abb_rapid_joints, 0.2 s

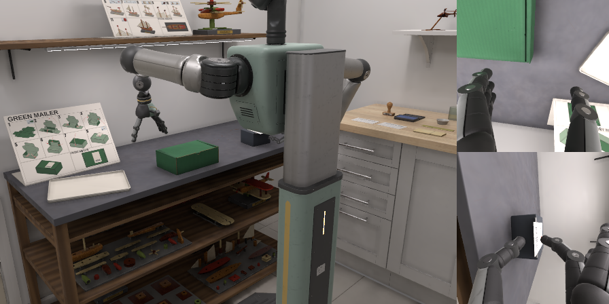R joints 11 87 -81 104 53 6 76, 479 -460 883, 94 26 -23, 24 1 97, 26, tips 0 -23 145, 23 103 129, 0 21 147, -23 99 133. L joints 99 19 -108 65 -72 15 46, 670 134 954, 7 -10 -99, 3 99 -10, 126, tips 0 75 145, 23 -74 147, 0 -74 147, -23 -74 147. Torso joints 748. Base. Camera -849 1020 1423, 71 -63 -31, -67 -74 -1
T_ROB_R: MoveAbsJ [11.4,87.4,-80.7,103.9,52.9,5.6,75.7], vmax, fine, tool0;
T_ROB_R: g_MoveTo 25.8;
T_ROB_R: Set_thumb [0.0,-22.6,145.1];
T_ROB_R: Set_index [23.0,103.1,128.5];
T_ROB_R: Set_middle [0.0,20.9,146.7];
T_ROB_R: Set_ring [-23.0,98.7,132.6];
T_ROB_L: MoveAbsJ [98.7,19.0,-108.2,64.6,-72.0,15.0,46.2], vmax, fine, tool0;
T_ROB_L: g_MoveTo 126.1;
T_ROB_L: Set_thumb [0.0,75.5,145.2];
T_ROB_L: Set_index [23.0,-74.3,146.6];
T_ROB_L: Set_middle [0.0,-73.9,146.8];
T_ROB_L: Set_ring [-23.0,-73.8,146.6];
Set_torso [747.7];
Set_base [0.0,0.0,0.0];

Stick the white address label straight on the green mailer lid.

T_ROB_R: MoveAbsJ [12.4,85.0,-79.6,101.1,51.9,5.9,75.9], vmax, fine, tool0;
T_ROB_R: Set_thumb [0.0,-22.5,145.1];
T_ROB_R: Set_index [23.0,103.6,128.9];
T_ROB_R: Set_middle [0.0,21.0,146.8];
T_ROB_R: Set_ring [-23.0,102.7,128.6];
T_ROB_L: MoveAbsJ [98.7,19.0,-108.2,64.7,-72.0,15.0,46.2], vmax, fine, tool0;
T_ROB_L: g_MoveTo 126.0;
T_ROB_L: Set_thumb [0.0,75.6,145.4];
T_ROB_L: Set_index [23.0,-73.8,146.8];
T_ROB_L: Set_middle [0.0,-73.8,146.9];
T_ROB_L: Set_ring [-23.0,-73.7,146.7];
Set_base [0.0,0.1,0.0];
